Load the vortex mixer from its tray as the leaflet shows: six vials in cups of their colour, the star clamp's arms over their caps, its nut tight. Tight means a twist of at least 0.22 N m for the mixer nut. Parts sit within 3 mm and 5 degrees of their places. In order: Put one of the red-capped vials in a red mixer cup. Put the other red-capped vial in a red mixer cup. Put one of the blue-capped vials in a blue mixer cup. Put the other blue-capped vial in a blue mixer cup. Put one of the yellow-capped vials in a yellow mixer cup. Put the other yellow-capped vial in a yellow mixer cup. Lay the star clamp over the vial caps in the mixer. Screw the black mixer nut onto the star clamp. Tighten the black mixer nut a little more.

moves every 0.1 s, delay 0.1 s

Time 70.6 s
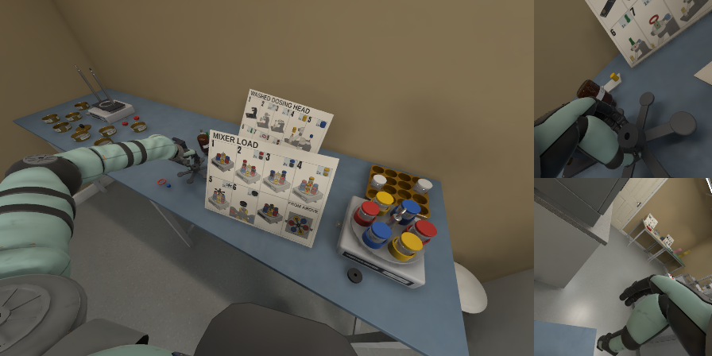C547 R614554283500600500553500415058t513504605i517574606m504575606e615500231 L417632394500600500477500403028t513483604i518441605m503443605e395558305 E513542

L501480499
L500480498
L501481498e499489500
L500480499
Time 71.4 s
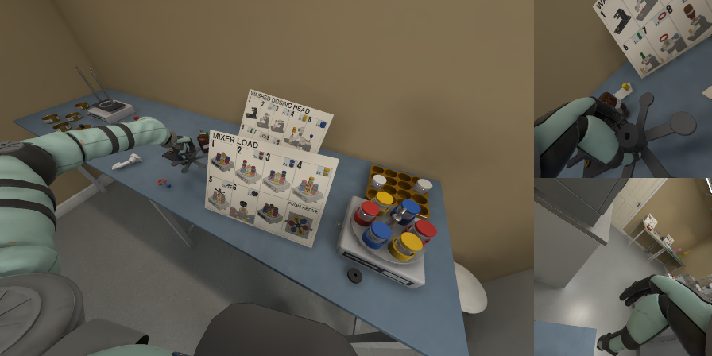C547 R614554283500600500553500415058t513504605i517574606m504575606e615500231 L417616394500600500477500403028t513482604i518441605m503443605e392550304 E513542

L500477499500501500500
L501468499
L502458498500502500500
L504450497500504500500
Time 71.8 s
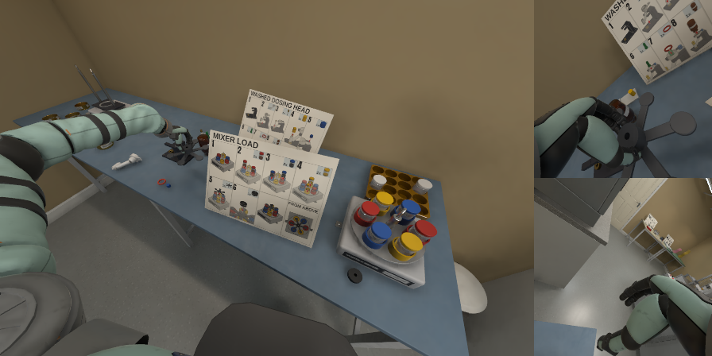C547 R614554283500600500553500415058t513504605i517574606m504575606e615500231 L418603394500600500475500403028t513482604i518441606m503443605e391544302 E514542

L507446497500506500500
L509445496500506500500e504480499
L512446495499506500500
L517448494499506500500
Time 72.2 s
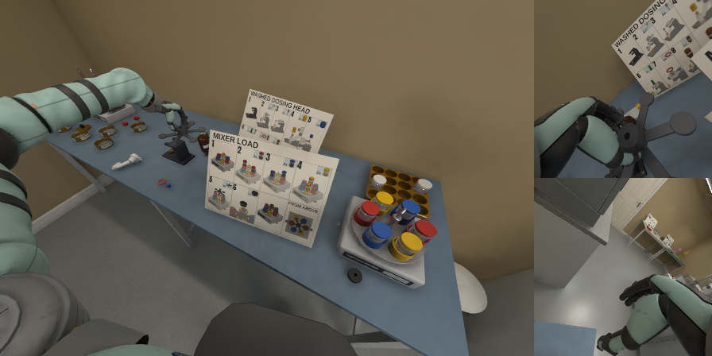C547 R614554283500600500553500415058t513504605i517574606m504575606e615500232 L422577392500600500466500406028t513482604i518441606m503443605e391536301 E513542

L522449494500506500500
L528453492500506500500
L534458489500506500500
L541466487500506500500
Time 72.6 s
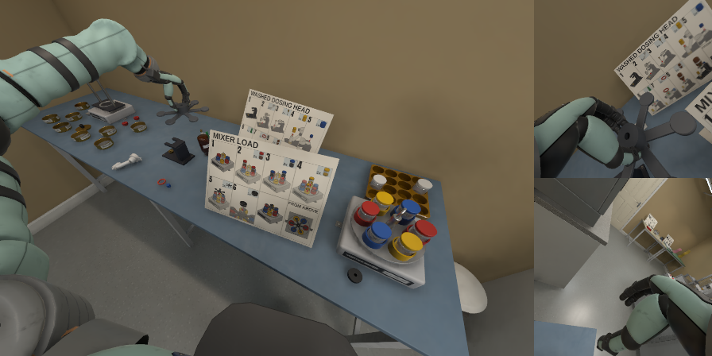C547 R614554283500600500553500415058t513504605i517574606m504575606e615500231 L433560389499600500458500409028t513482604i518441606m503443605e395529302 E514542

L546473486500506500500
L549483485500505499500e514489507
L551491485500506499500
L551498485500506500500
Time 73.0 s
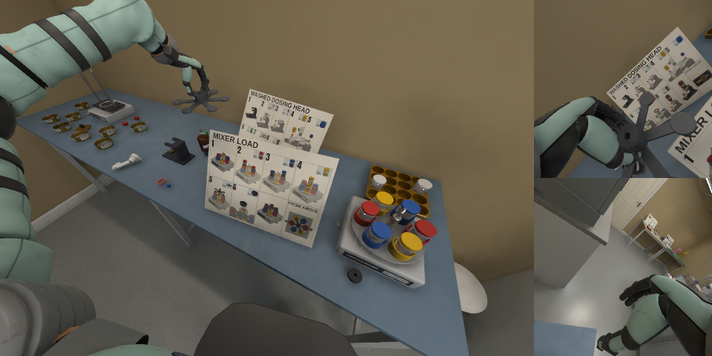C547 R614554283500600500553500415058t513504605i517574606m504575606e615500232 L454553383500600500450500413028t513482604i518441606m503443605e400525305 E513542

L551503484500506500500
L551506483500506499500
L550507483500506499500
L550507482500506500500
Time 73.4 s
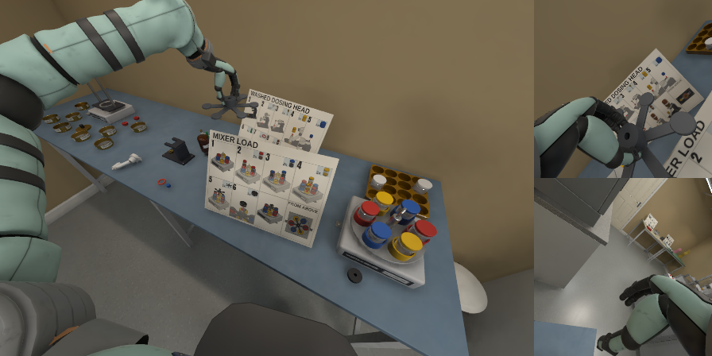C547 R614554283500600500553500415058t513504605i517574606m504575606e615500231 L480556376500600500442500419028t513482604i518441606m503443605e408524310 E513542

L550507480500506500500
L549508479500506499500e526497511
L548508479500506499500
L548507478500506499500
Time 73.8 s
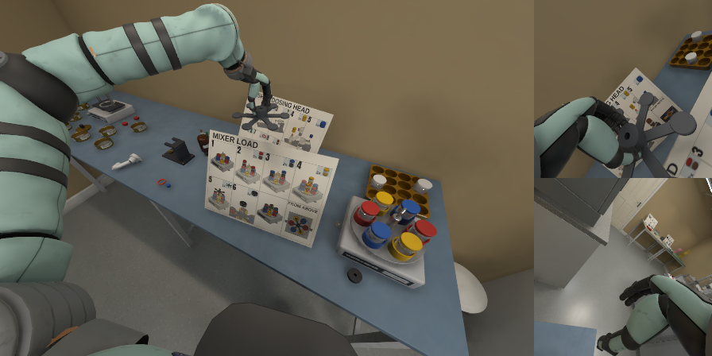C547 R614554283500600500553500415058t513504605i517574606m504575606e614500231 L499560368500600500436500423028t513482604i518441606m503443605e419523315 E513542

L548507477500506500500
L547507476500506500500
L546507475500506499500
L545507474500506499500
